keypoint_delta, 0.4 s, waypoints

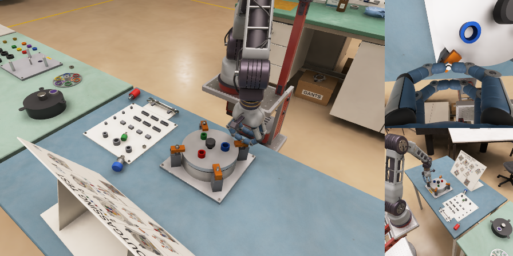R 188 576 638, 9 99 10, -78 0 63, 8, tips 18 -12 130, 18 12 130, -18 6 129, -18 -6 129. Base. Camera 665, 2 64 77, 100 -2 0

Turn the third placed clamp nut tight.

R501499498496501486519501493t500499500i500500500 B500500500
